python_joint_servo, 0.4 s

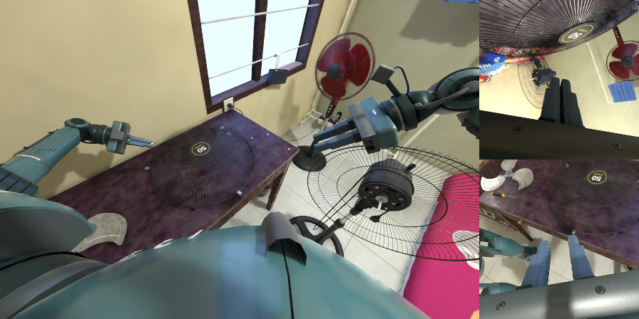R joints 74 59 -65 112 -61 64 -44, 418 -114 1139, 0 77 -64, 100 0 0, 24. L joints 37 60 -36 46 133 -87 -136, 488 453 963, 33 -83 -45, 86 7 50, 2. Torso joints 470. Base. Head 11 49. Camera 105 15 1396, 65 13 -75, 20 -98 0
right.servo_j([1.285, 1.037, -1.133, 1.960, -1.057, 1.124, -0.759])
right.gripper.move(0.024)
left.servo_j([0.646, 1.055, -0.621, 0.811, 2.319, -1.511, -2.373])
left.gripper.move(0.002)
torso.move(0.470)
base.move(0.000, 0.000, 0.000)
head.move(0.200, 0.850)

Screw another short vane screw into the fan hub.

right.servo_j([1.286, 1.036, -1.134, 1.960, -1.059, 1.123, -0.757])
left.servo_j([0.647, 1.054, -0.622, 0.807, 2.318, -1.513, -2.375])
left.gripper.move(0.000)
base.move(0.000, 0.017, 0.149)
head.move(0.201, 0.847)
